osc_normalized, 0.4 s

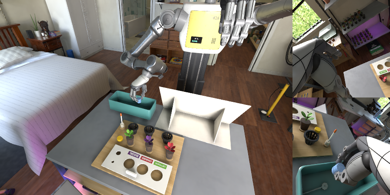R 449 -348 128, 1 0 -100, 64 -77 0, 19, tips 16 34 134, 26 69 135, 7 69 135, -11 47 60. L 674 -34 574, 0 0 -100, -100 0 0, 104, tips 9 10 133, 25 -112 135, 6 -113 135, -11 -113 131. Base. Camera 1154 -154 681, -78 -17 -60, -21 98 0

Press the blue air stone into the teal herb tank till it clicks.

[-0.107, 0.038, -0.371, 0.002, 0.000, -0.111, 0.92, -0.006, -0.044, 0.025, 0.004, 0.028, 0.007, -0.002, 0.025, 0.013, 0.000, 0.000, 0.000, 0.000, 0.000, 0.000, 0.000, 0.000, 0.000, -1.00, 0.000, 0.000, 0.000, 0.000, 0.000, 0.000, 0.000, 0.000, 0.000, 0.000, 0.000, 0.000, 0.000, 0.000, 0.000]
